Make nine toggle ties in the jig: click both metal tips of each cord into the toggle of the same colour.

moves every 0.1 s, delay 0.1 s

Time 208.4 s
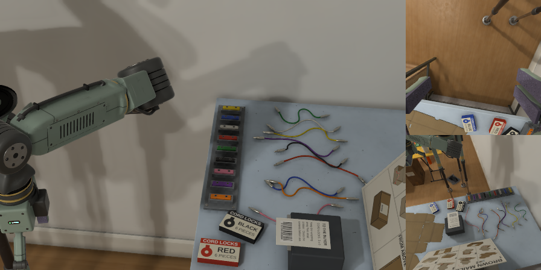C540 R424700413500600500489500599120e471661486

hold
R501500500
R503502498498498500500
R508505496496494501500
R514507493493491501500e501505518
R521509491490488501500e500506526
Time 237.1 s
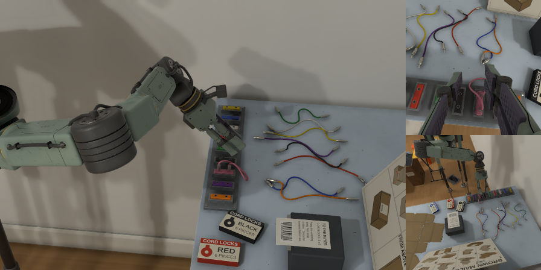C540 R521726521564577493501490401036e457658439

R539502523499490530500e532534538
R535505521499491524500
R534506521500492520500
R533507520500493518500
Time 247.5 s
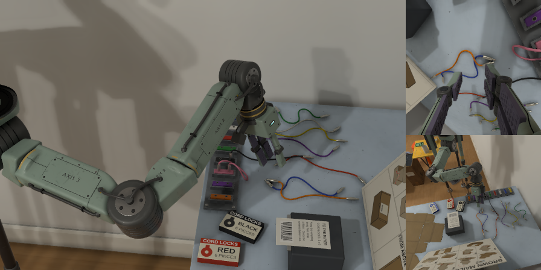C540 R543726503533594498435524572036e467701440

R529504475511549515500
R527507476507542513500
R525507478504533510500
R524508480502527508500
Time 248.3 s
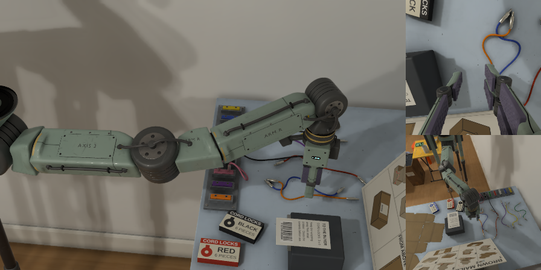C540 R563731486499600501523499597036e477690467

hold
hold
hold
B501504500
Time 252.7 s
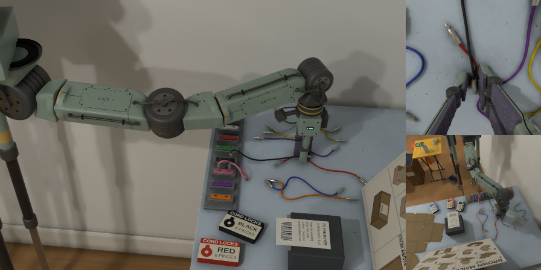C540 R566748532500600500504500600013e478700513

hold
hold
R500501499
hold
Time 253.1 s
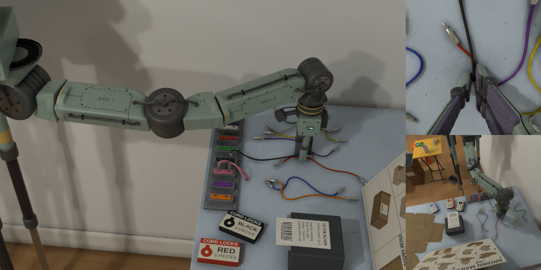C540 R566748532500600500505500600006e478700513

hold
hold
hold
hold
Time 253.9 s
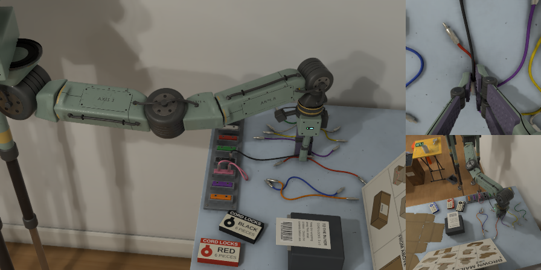C540 R566748532500600500505500600006e478700513

hold
hold
hold
hold
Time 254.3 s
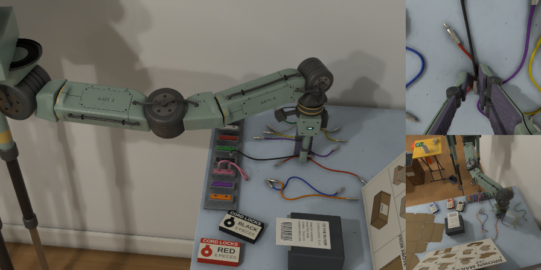C540 R566748532500600500505500600016e478700513

hold
R502502500500503500500
R503502500500505500492
R502502500500504500484
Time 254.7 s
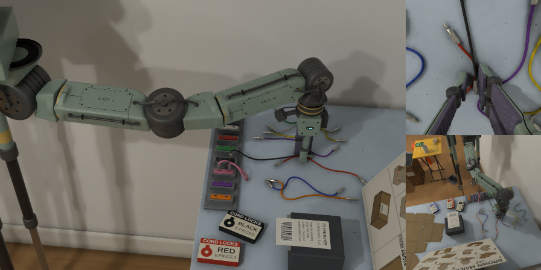C540 R566748532500600500506500600016e479700514

hold
hold
hold
hold
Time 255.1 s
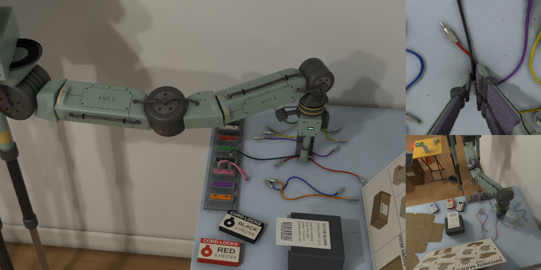C540 R566748532500600500510500600007e479700514

hold
hold
R499495500500499500500
R497488500500497499500
R493482498499489494500e492502468
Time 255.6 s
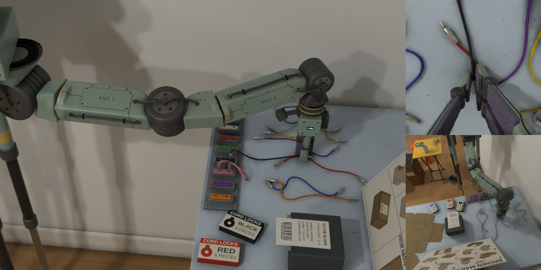C540 R566748532500600500509500600006e479700514

R489481497498480490500e485508453
R484482496496472488500e482510450
R480483496493463485500e476511447
R477484496491457483500e471512447
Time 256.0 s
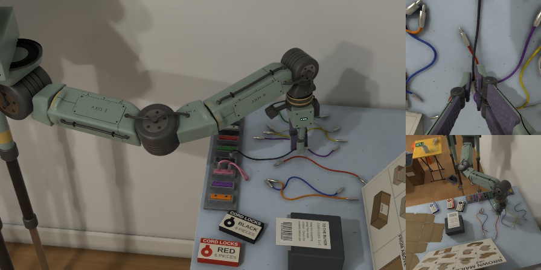C540 R562740531514599498483505598006e473702497

R476486495488454483500e469510451
R477489495486454483500e467508455
R478491496483455482500e465506458
R478491496481456481500e462506460
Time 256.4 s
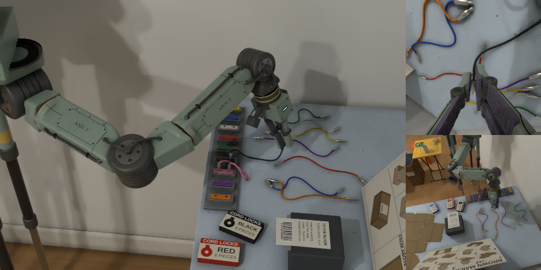C540 R552734529541591499431531566006e460707476

R478492497480458480500e460508464
R477493496478458479500e456507465
R477493496477460478500
R477494496475462477500
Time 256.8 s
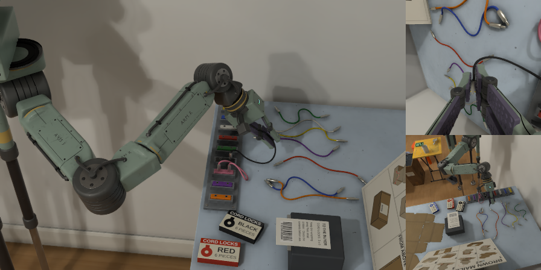C540 R542730528565576507424565502006e443709460

R477494497473465475500
R477495497472467474500e447503477
R476495497471469472500e444501480
R475495496470471470500
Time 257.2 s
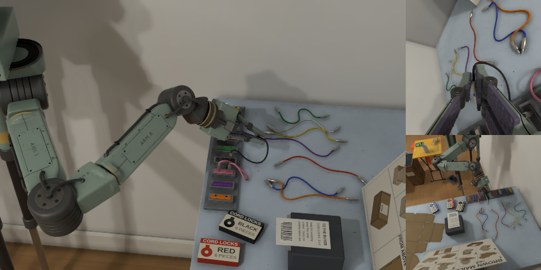C540 R532727526582554520466574442006e422712449

R475496497471475468500
R473497497469478466500
R472499498469484465500
R471505498472490467500
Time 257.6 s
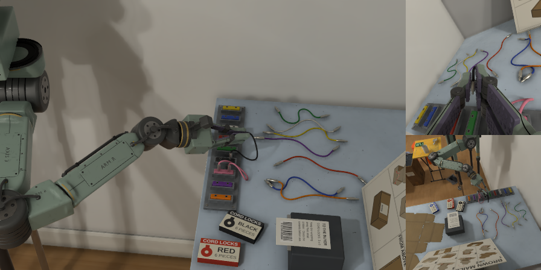C540 R521726524590525535523541412006e397716444

R472516498482495475500
R477522499490498484500
R488521500
R496516500
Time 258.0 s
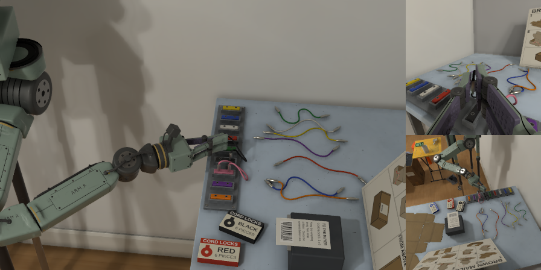C540 R509731524592501540540501408006e376736452

R500508499
hold
R501500500500500500500
hold
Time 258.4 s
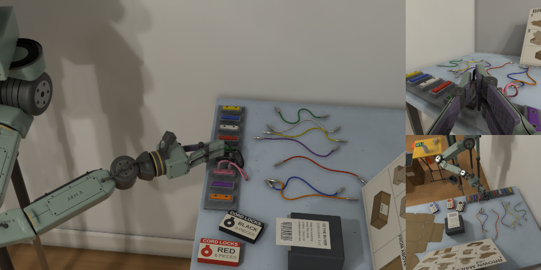C540 R508735524592500540540500408006e374739454

hold
R500504500
R499507500501499500500
R499508499
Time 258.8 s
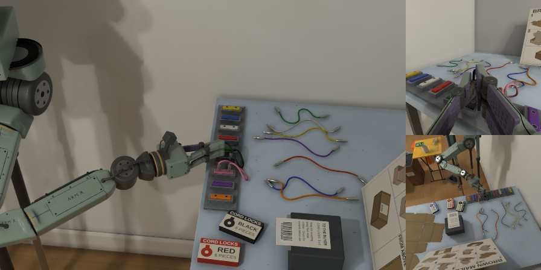C540 R508736524592500540540500408006e374740454

R500508499
R501510500
R500511500
R500511500
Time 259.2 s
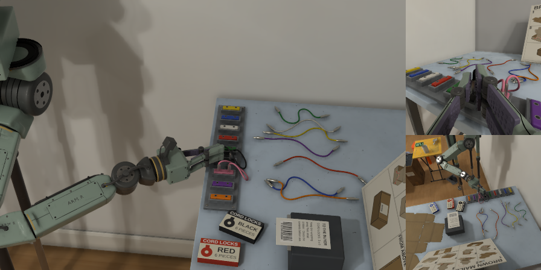C540 R508739524591499541541501409006e373743456

R501511500
R501511500
R501508500
hold
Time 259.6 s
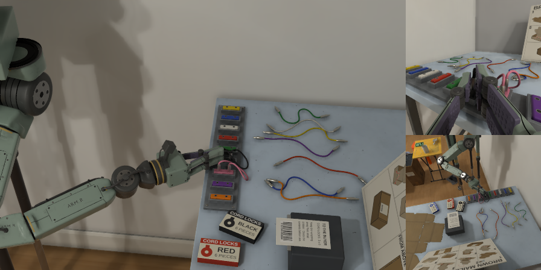C540 R508741524591498541541500409007e371745458

hold
R501504500
R501501500500500503513
hold
hold
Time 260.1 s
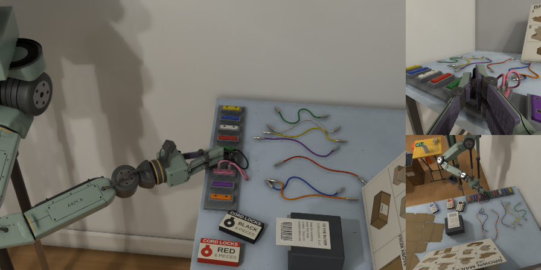C540 R508741524591499541541501409007e372744457

hold
hold
hold
R504493499499501500500
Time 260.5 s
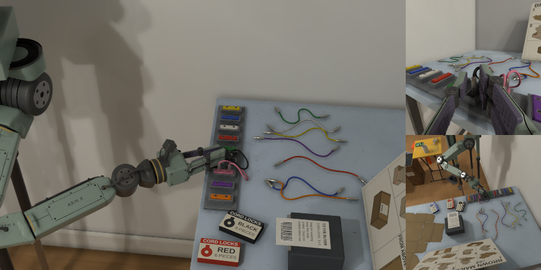C540 R508741524591500541541501409019e372743456

R506486499499501500488
R504488500
hold
hold
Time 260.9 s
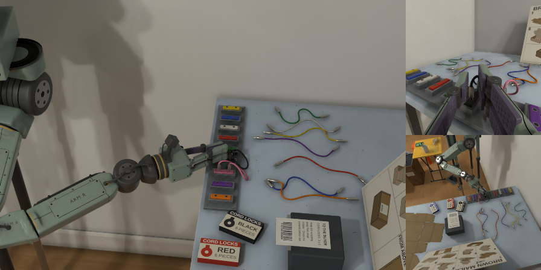C540 R509737524591500540540500409012e375741454

R500500499
R500502499500500500497
R500503499
R500504500500500500505
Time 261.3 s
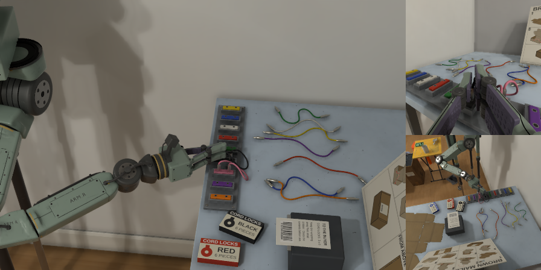C540 R509737523592500540540500408003e375741454

R500506501
R500509501
R500513500
R501515499
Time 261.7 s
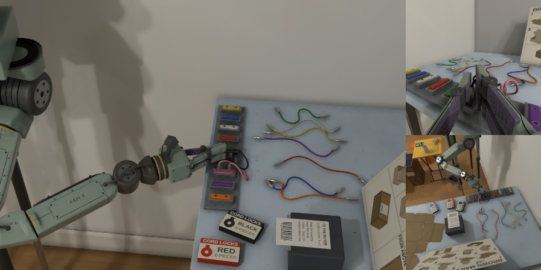C540 R509738524591499540540500409007e374742455

R502517498499500503497
R502518498
hold
hold
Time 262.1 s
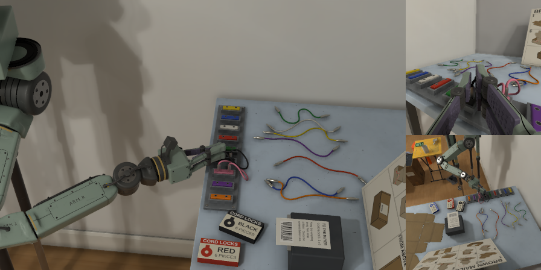C540 R509738524591497541541500409006e374744456

R502518497499501504508
hold
hold
R502521497
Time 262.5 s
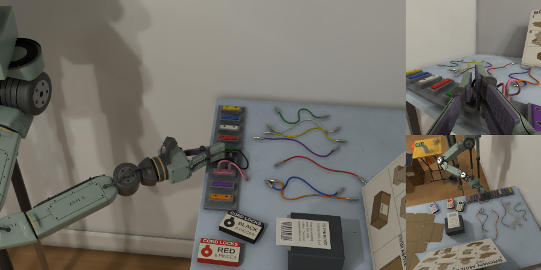C540 R509738524591496541541499409005e373745457

R502523497
hold
R502503500500500501500
hold
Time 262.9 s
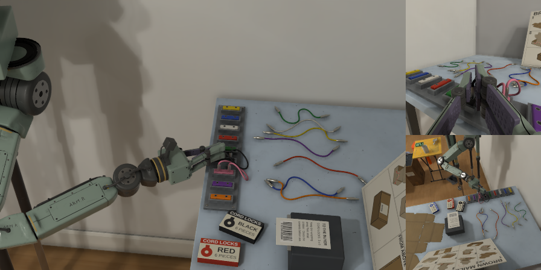C540 R509738524591495541541499409005e373746458

hold
R500503500
hold
hold
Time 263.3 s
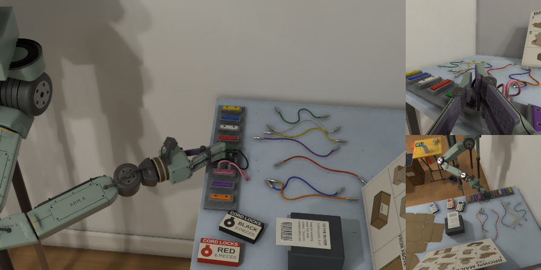C540 R509738524591495541541499409005e373746457

R501503499500500502500
R501503498499501505500
hold
R500504498
